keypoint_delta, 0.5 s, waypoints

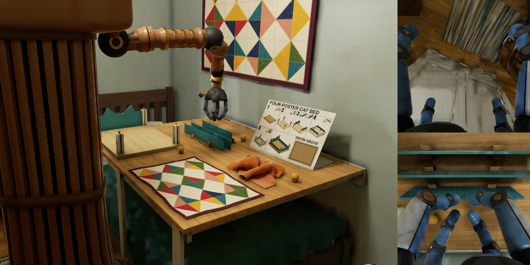R 108 502 1999, -1 100 0, 24 1 97, 28, tips 0 -24 179, 24 0 178, 0 24 179, -24 0 179. L -1023 605 1888, 0 100 0, 98 0 20, 195, tips 0 110 179, 110 0 179, 0 -110 179, -110 0 179. Base. Camera 645, 0 29 96, 100 -2 0

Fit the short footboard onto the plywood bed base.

R508519497502501501502500501t500499500i500500500m500500500r500500500 L500500500499501500499501499 B500500500
